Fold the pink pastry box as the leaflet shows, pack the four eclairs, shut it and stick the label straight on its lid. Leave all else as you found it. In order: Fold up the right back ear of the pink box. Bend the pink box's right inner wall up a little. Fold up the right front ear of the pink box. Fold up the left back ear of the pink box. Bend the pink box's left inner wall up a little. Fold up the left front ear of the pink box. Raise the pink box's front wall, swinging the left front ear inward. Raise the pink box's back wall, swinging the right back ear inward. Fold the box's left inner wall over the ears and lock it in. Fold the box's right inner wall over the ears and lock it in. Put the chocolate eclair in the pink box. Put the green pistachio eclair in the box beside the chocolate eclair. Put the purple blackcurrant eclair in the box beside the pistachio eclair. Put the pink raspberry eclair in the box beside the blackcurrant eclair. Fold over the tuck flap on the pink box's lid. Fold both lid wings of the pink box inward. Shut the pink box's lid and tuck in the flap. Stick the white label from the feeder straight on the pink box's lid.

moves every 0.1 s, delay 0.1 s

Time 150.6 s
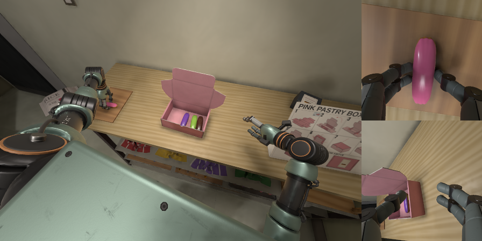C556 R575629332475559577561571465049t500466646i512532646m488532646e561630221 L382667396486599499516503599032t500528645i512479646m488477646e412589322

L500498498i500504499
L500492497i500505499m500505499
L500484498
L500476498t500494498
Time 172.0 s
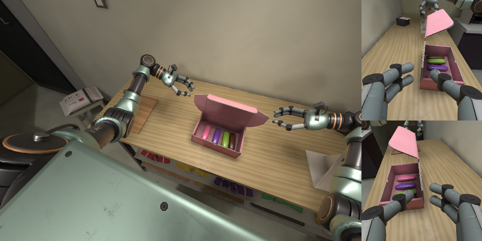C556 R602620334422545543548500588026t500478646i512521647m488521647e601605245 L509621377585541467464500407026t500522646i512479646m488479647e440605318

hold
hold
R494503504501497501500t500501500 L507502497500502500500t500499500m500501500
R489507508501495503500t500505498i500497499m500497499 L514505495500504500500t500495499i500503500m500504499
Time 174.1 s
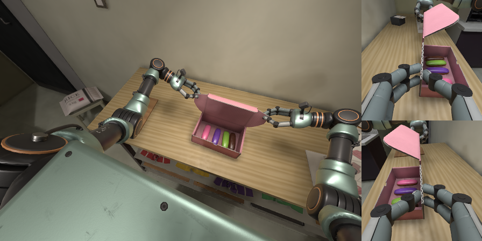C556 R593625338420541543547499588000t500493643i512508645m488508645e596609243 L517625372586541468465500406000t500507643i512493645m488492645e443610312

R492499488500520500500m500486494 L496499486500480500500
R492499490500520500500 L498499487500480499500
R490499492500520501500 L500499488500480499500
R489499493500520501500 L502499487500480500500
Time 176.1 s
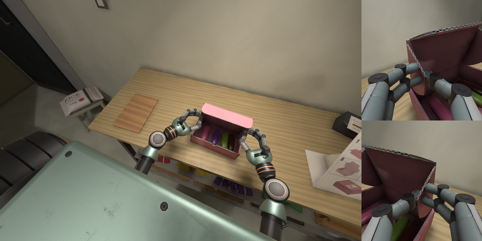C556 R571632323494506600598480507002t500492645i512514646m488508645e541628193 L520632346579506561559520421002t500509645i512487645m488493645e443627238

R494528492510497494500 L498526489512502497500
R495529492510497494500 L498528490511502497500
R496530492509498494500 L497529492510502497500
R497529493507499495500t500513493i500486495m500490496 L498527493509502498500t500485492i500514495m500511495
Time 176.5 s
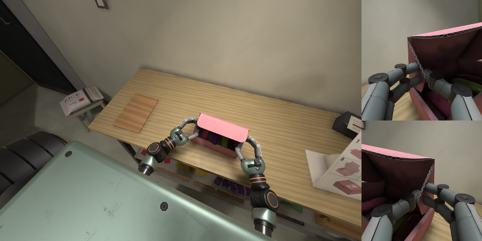C556 R569643317493489599596471504001t500493644i512513646m488508645e543627190 L517643341579489561561529426001t500508645i512487646m488493645e440627236

R498520496503499496500t500505498i500495499m500497499 L499518496506502500500t500495498i500504499m500504499
Rt500499500i500501500m500501500 Lt500501500i500498500m500499500
R500504500499499499500t500498500i500503500m500503500 Lt500502500i500497500m500497500
Rt500498499i500504500m500504500 Lt500503500i500496501m500496500
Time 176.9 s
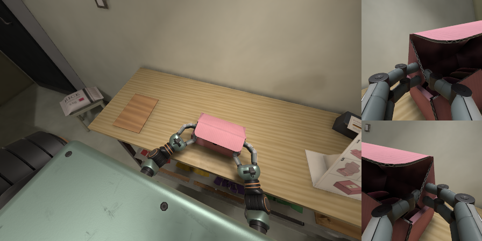C556 R569649315492484598594467502003t500491645i512514646m488508645e543628191 L516649339579484559561533427002t500509645i512487646m488492645e440627238

hold
Ri500501500m500501500 Lt500502500i500498500
Rt500497500i500499500
R499499500i500497500m500501501 Li500501500
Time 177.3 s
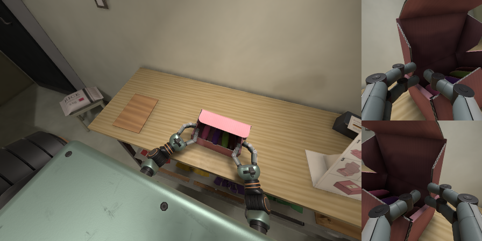C556 R569649315492485598594467503008t500489644i512517646m488512645e543628191 L516649339580485558560533427009t500512645i512483646m488489645e439627238

Rt500497501 Lt500501500i500503500
Rt500498501m500502501
Rt500498501
hold
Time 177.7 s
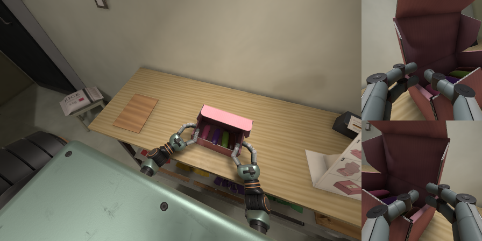C556 R569649316492485598594467503011t500486645i512515646m488513646e543628191 L516649339580485558560533427009t500513645i512485646m488488645e439628238

R499499498499499500500t500497500i500502500m500503500 L499499498499501500500t500505500i500499500m500497500
R498493494495496500500 L497493494496504504500t500507499i500498500m500496500
R498487489490492499500t500496500i500504500m500504500 L493487491494507508500t500507500i500497500m500495501
R499486485487490499500t500496500i500504500m500504500 L489485490492510511500t500505500i500496500m500494501
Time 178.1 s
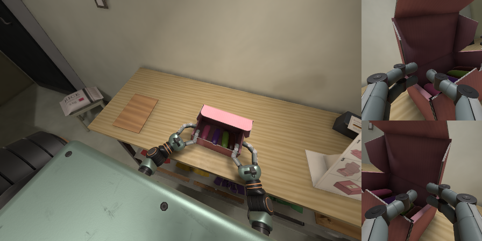C556 R568647313486492599594467511016t500483645i512517646m488516646e545627187 L515647337583492554554533422017t500518645i512484646m488485646e435627236

R502489484486489499500t500496500m500504500 L487488492492512511500i500496501
R511491489487488499500 L483491501491513511500
R520491494487486499500i500502500 L481492512491513510500i500498500
R525490498487485500500 L481493520489513509500
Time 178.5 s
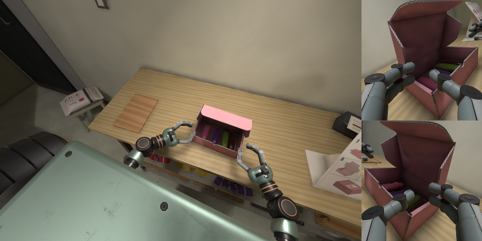C556 R572643309468511594589470533024t500479645i512520646m488520646e563624181 L509643337592512538533530411023t500521645i512481647m488481646e419625246

R524488499488486501500t500498500i500503500m500503500 L484494524487512508500m500499500
R519485501489486502500i500502500 L489496525485510506500
R514481502490485503500t500496500i500503500m500504500 L494497524483508505500
R509478504490484504500 L499499523482505504500
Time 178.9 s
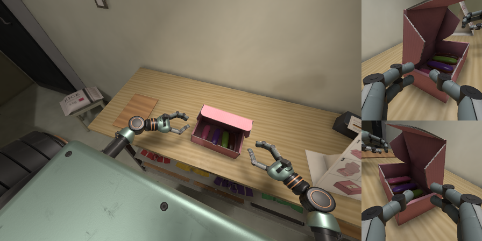C556 R580638309449525582580479556028t500477645i512522646m488522646e586619185 L504642347594527519517512402024t500521645i512480646m488480646e410622266

R506476505490484504500t500495500i500504500m500504500 L502499524481504503500
R505476506491484504500 L502500524481503503500
R505477507491485505500t500496500i500505500m500505500 L502500524482503504500
R504478509490486506500t500497500i500504500 L502499524481502505500
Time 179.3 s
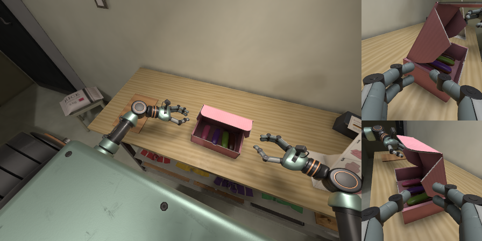C556 R582628311430531564566493575037t500472645i512526647m488526646e596618199 L505643357593535506511486402024t500521645i512480646m488480646e417623281

R504481511489487506500t500496500i500505500m500505500 L503499524481502506500
R504484512489489507500t500496500i500504500m500504500 L504499522481501506500
R504486513489491507500t500496500i500504500m500504500 L505500521482500506500
R503488513489493507500t500495500i500505500m500504500 L507500518482499506500
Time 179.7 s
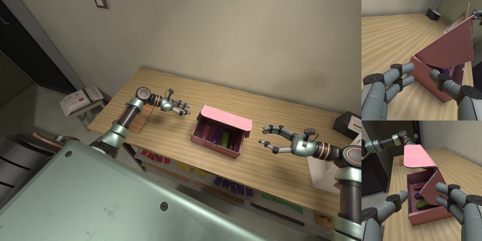C556 R583622315418532547553512584047t500467645i512531647m488531646e597617217 L506643366590543493512460409024t500521645i512480646m488480646e427620295

R503490513489494507500m500504500 L508499515482499506500
R503490514489494507500t500495500i500505500m500505500 L510499513482497506500
R503491515489494506500i500504500 L512499512482496506500
R503492515489495506500t500495500i500505500m500505500 L514500510482496506500
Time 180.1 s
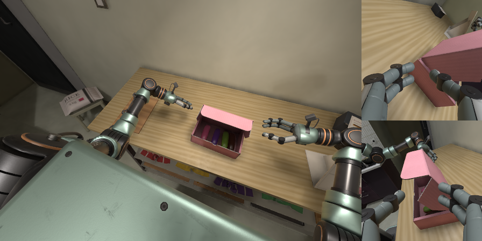C556 R585618321411530534543530585057t500462645i512536647m488536646e597614233 L511644372587547484519439423024t500521645i512480646m488480646e437617304

R503492513489495505500i500504500 L515499509482495506500
R502494507493497503500 L516500506482494506500
L517500505482494506500
L517499504483494507500
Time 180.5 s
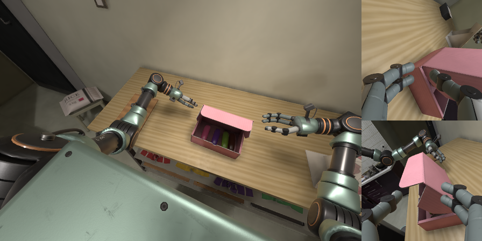C556 R586616325408529527537541583063t500459645i512540647m488539646e597610242 L517644375584549478530423444024t500521645i512480646m488480646e446612311

L517499504484493507500
L519500504483493507500
L520501503483493507500
L527502500484493507500
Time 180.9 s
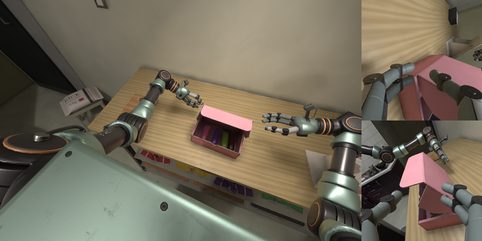C556 R586616325408529527537541583064t500459645i512540646m488539646e597610242 L525644377581551473543416467024t500521645i512480646m488480646e455606316

L535506494486494506500
R499499499 L543510486491496504500
L543511481
L527507485
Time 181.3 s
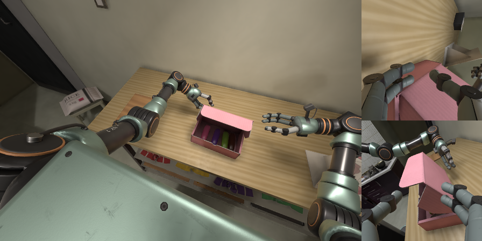C556 R586616325408529527537541583064t500459645i512540646m488539646e596610242 L542648372580552470549415482024t500521645i512480646m488480646e466603316

L510502493
hold
hold
hold
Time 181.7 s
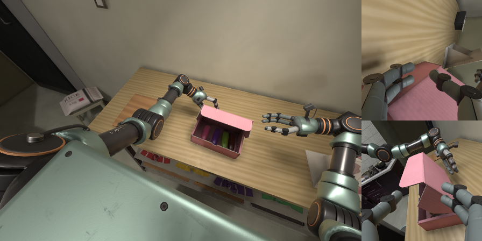C556 R586616325408529527537541583064t500459645i512540646m488539646e597610242 L545649371580553471549415482024t500521645i512480646m488480646e467603316

hold
hold
hold
hold
R487497509494501503500t500501500i500499500m500499500 L512504490500501500500
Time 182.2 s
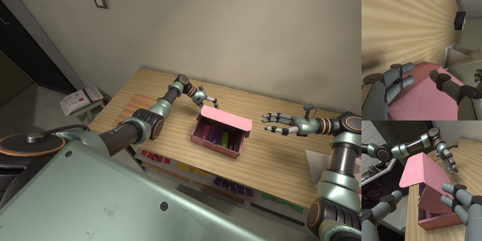C556 R586616325408529527537541583064t500459645i512540646m488539646e597610242 L544649371580553471549415482024t500521645i512480646m488480646e467603316

R475495518489502505500i500499500m500500501 L527509481500502500500
R462496523491502504500t500504500i500497500m500497500 L535511475500502500500
R457499521i500497500m500497500 L532509477
R455501518t500504500i500497500m500496500 L519505483
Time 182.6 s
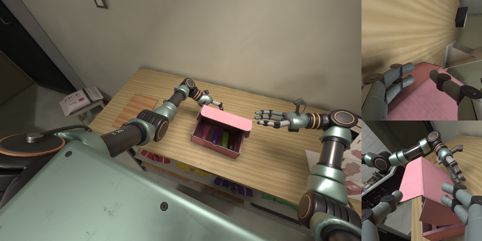C556 R574615332407527526537552577060t500461645i512538647m488538646e588612249 L555653364579553469549415481024t500521645i512480646m488480646e474604312

R458501514501500499500t500510499i500492499m500492499 L506500493
R462503512502500499500t500501500i500499500m500499500
R466504511t500507499i500494499m500494499
R470504509t500501501i500497501m500498501
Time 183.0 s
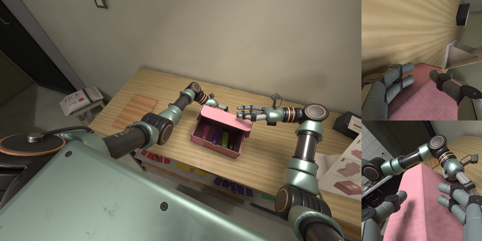C556 R558617339407527526537550578049t500467645i512534646m488533646e577615253 L559654361579553469549415480024t500521645i512480646m488480646e476604311

R472503507503501499500t500504500i500497500m500497500
R480506500508501496500t500500501m500499501
R488509491514500494500t500503500i500498500m500497500
R493510486517500493500t500499500i500499500m500499500
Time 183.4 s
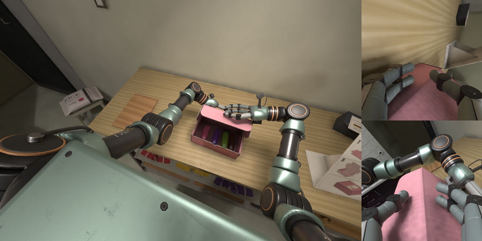C556 R548619341409528529539543581044t500470645i512531646m488531647e569618251 L559654361579553469549415480024t500521645i512480646m488480646e476604311

R494511485518500492500t500501500i500501500
R494511486517500492500t500503500i500498500m500498500
R493512486517500491500t500507498i500496499m500495499
R493513486517500491500i500495499m500494499
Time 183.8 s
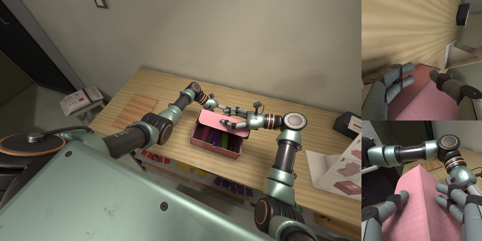C556 R546623336412530537543517589042t500472645i512530646m488531647e565623242 L559654361579553469549415480024t500521645i512480646m488480646e476604311

R493514485515500491500t500503499i500497499m500494499
R496512489509499494500t500499500i500500501m500495499
Rt500498501i500502500
Rt500497502i500502501m500497500
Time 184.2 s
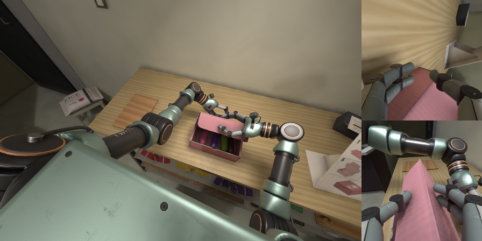C556 R544626332415532542543495590038t500475644i512527646m488532646e562626237 L559654362579553469549415480024t500521645i512480646m488480646e476604312

Rt500498501i500502500
hold
hold
R499505497
R499506496t500501500i500499500m500494499
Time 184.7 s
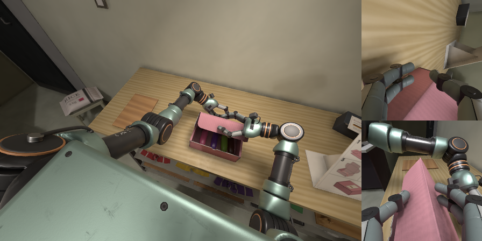C556 R544626332415533542543495590041t500472645i512529646m488533647e562626237 L559654362579553469549415480024t500521645i512480646m488480646e476604312

R499507495
R499507495t500502500
R499506497499500502500i500499500
hold
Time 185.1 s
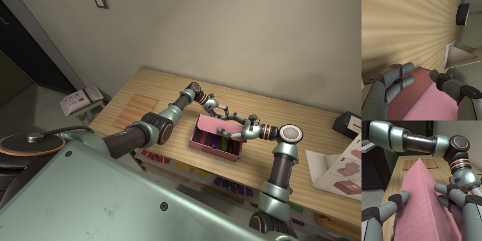C556 R544627331416532543544495590042t500472645i512528646m488533647e561627236 L559654362579553469549415480024t500521645i512480646m488480646e476604312

hold
Rt500502499m500494499
R500505499500499501500 L499499499
R499507496504497499500t500503499i500499500m500493499 L495499495500498500500
R498509492510496497500t500505499i500498499m500491498 L491500490500495500500
